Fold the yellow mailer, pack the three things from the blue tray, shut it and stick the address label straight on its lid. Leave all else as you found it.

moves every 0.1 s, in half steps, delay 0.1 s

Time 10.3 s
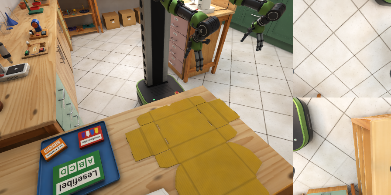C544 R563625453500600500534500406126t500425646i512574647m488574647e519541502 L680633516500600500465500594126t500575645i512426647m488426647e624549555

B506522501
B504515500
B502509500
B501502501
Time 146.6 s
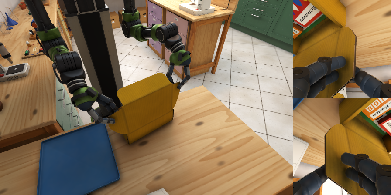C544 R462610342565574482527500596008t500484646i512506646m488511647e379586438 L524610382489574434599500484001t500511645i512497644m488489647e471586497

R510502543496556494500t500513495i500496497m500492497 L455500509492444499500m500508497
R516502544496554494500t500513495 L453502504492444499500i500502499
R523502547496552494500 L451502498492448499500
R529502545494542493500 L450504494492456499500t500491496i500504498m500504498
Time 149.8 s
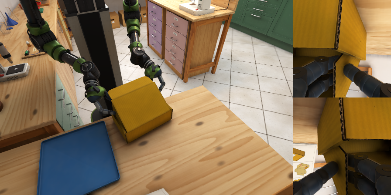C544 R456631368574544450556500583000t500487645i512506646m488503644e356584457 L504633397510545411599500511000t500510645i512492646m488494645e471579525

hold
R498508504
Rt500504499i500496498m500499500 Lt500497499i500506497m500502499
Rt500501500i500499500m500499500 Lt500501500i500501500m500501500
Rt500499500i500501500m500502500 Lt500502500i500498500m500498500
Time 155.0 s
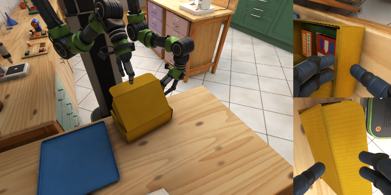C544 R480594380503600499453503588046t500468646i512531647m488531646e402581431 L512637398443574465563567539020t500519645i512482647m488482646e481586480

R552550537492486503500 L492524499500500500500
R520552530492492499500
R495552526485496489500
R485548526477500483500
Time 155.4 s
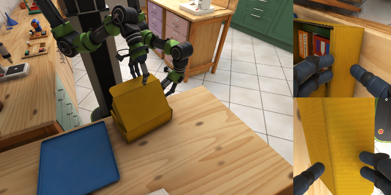C544 R486603386503600494448507585047t500468646i512531647m488531646e402582434 L512639398442574465563568538021t500519645i512481647m488481646e481586480

R483544525469500480500 Lm500501501
R483544523467500480500i500501500 Li500502500
R486546518466500479500 Lm500502501
R488550512466500479500
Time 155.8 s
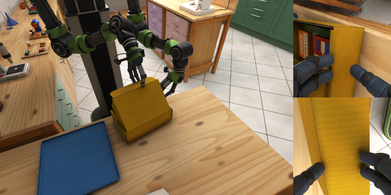C544 R484609389513596477450527583047t500468645i512532647m488532646e389585440 L512639398442573464563568538021t500519645i512481647m488481647e481586480

R495550502462500477500 Li500503500
R501546492461498475500
R507544483462498477500
R510544482467498480500m500499501 Li500503500m500503500
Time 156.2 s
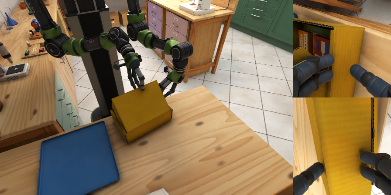C544 R485617388525587458455549575048t500467646i512532647m488532646e379586444 L512639398442573464563568538021t500519645i512481647m488481647e482586480

R507546488474498485500
R502548496481498488500 Li500503500
R495550507490500493500
R491546511m500499500
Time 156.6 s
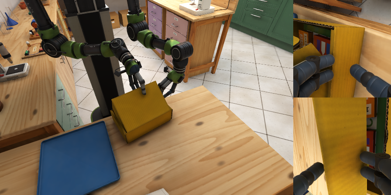C544 R485624387532580448458560568048t500467646i512532647m488532647e376587445 L512639398442573464563568538021t500519645i512481647m488481647e482586480

R492534509500502500500 Li500503500
Ri500499500 Lm500503500
Rt500502500
Rt500502500
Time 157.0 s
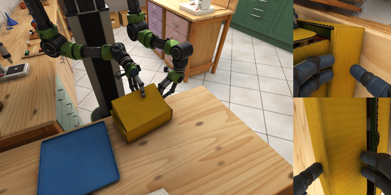C544 R484627389531579448459561568050t500466646i512533647m488533647e375587445 L512639398442573464563568538021t500519645i512482647m488482647e482586480

Rt500505499i500496499m500495499
Rt500506499i500495499m500494499 Li500504499
R499508497507500503500
R500514496516502509500i500496500
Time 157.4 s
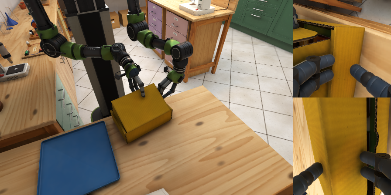C544 R484628389531580448458560568048t500466645i512531646m488532647e375587445 L512639398442573464563568538021t500519645i512482647m488482647e482586480

R497518497530504517500i500497500 L499498502m500503499
R496518498542504524500 L508480506
R495518502552502531500 L518460514501510492500
R496518505557500535500t500501500m500498499 L532440522498522480500i500501500m500501500
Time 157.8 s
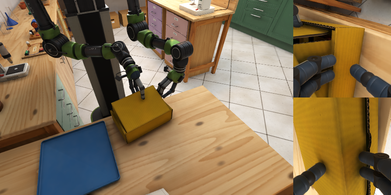C544 R484631389521591464454542578044t500470645i512530646m488531647e380587443 L513637398442574465564567538018t500519645i512485646m488484646e482586480

R496520505560500537500t500499501i500499500 L537432531495536465500i500498500m500498500
R496526505561500535500i500501500m500501500 L536436537494546454500
R496522505551500528500t500497501i500502500m500503501 L534440543495554446500i500498500
R497516503533500519500i500502500 L534444543494558443500
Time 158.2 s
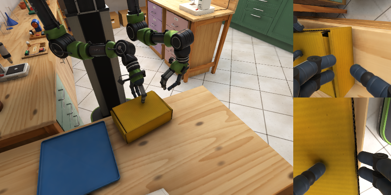C544 R483635390503600494450507586045t500468645i512530646m488530646e391585439 L519627404453585475583552520019t500519645i512483646m488482646e480586482

L534446543493558440500
L533446545493558440500
L533448545493558440500
L533448545493558440500
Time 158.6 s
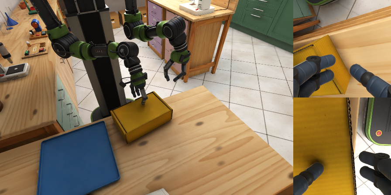C544 R483635391499600501449499586048t500466646i512531646m488531647e394584437 L525619411476596483597522489020t500519645i512483646m488482646e474587490

L528456536493548451500
R499504502t500502500 L518470523496532468500
L508486512
Rt500503500
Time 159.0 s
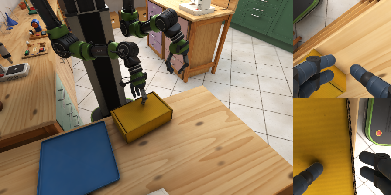C544 R483635391499600501449499586049t500466645i512531646m488531647e394584437 L530613415494598484595501467020t500519645i512483646m488482646e469586497

hold
Rt500503500
Rt500503500
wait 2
Rt500503500
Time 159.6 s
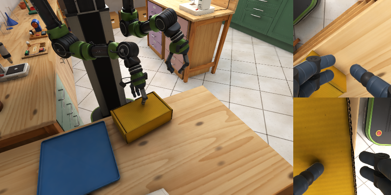C544 R483635391499600501449499586047t500468645i512531646m488531647e394584437 L530613416494599484594500467020t500519645i512483646m488482646e469586497

hold
Rt500504500
hold
L497498503
hold
R497498503t500506500i500496500m500495500
R490466502t500511500i500490500
R484430497503502499500t500505500i500495500m500494500
R479404478507516494500t500505500i500495500m500494500
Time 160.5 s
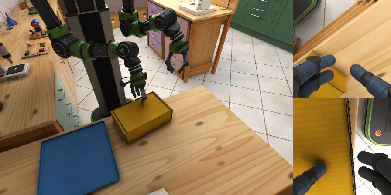C544 R483633391499600501449498586035t500475646i512525646m488527647e394584437 L530613416494599484594500467020t500519645i512483646m488482646e469586497

R473408456514534487500i500497500m500494500
R469438424525560478500t500507498i500495499m500496499
R467472394532582470500t500501500i500498500m500498500
R461494372537596464500
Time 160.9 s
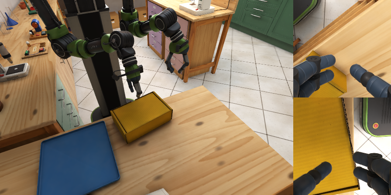C544 R479620383508599509468494594025t500480645i512521646m488521646e395584433 L530613416494599484594500467020t500519645i512483646m488482646e469586497

R455502361538602462500
R446500357534600462500
R440496359530598465500
R433496362526594465500
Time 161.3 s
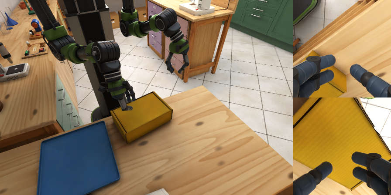C544 R473620362536592518518475595026t500478645i512521646m488521647e394582425 L530613416494599484594500467020t500519645i512483646m488482646e469586497

R427494366525590467500
R418492371522586468500
R412492375521584472500
R405492381518582473500
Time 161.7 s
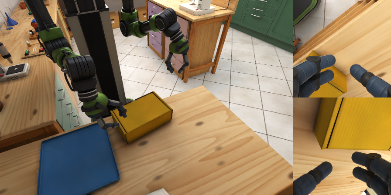C544 R462619340558581506554455571026t500478645i512521646m488521647e391581419 L529613416494599484594500467020t500519645i512483646m488482646e469586497

R401492386518580473500
R395492394515576474500
R389492398515574476500
R384492405513572475500
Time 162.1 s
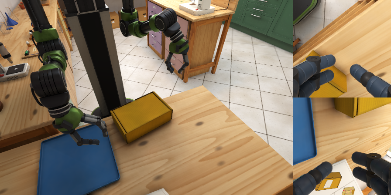C544 R447618321568572486570440538026t500478645i512521646m488521647e386580413 L529613416494599484594500467020t500519645i512483646m488482646e469586497

R380492410513572475500
R377494417512570477500
R373496422514568478500
R369496429513568479500
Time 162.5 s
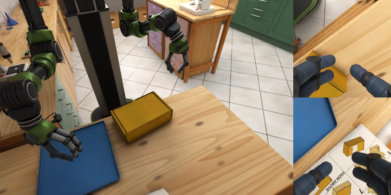C544 R428617306568564464570429505026t500478645i512521646m488521647e382579410 L529613416494599484594500467020t500519645i512483646m488482646e469586497

R365496434511568479500
R362496441511566479500
R361498449511564479500
R358500457511564479500
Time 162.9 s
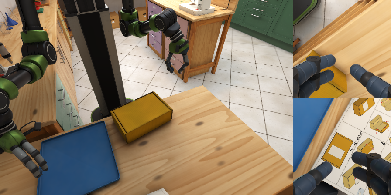C544 R406616294558560445557422476026t500478645i512521646m488521647e376578406 L529613416494599484594500467020t500519645i512483646m488482646e469586497

R356500465510564481500
R354500470510564481500
R361500475508560482500
R398502485506544485500
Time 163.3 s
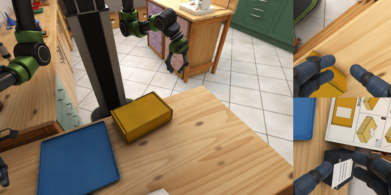C544 R383616288543557430536418455026t500478645i512521646m488521647e370577404 L529613416494599484594500467020t500519645i512483646m488482646e469586497

R442500493
hold
hold
hold
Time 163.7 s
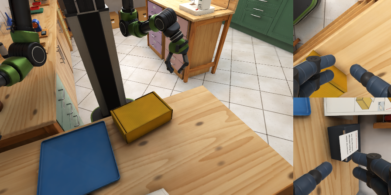C544 R373617286536557426524418448026t500478645i512521646m488521647e368577404 L529613416494599484594500467020t500519645i512483646m488482646e469586497

hold
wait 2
R503498503 L501500503
hold
hold
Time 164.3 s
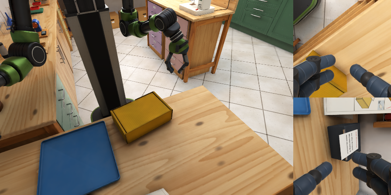C544 R373617286535557426524418448026t500478645i512521646m488521647e368577404 L529613416494599484594500467020t500519645i512483646m488482646e469586497

hold
hold
B504500500
B514500499
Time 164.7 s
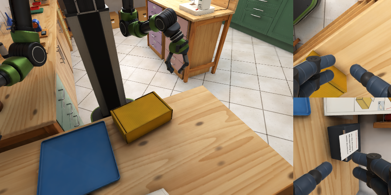C544 R373617286535557426524418448026t500478645i512521646m488521647e369577403 L529613415494599484594500467020t500519645i512483646m488482646e469586497

B527500498
B535500498
B534500499
B524500499
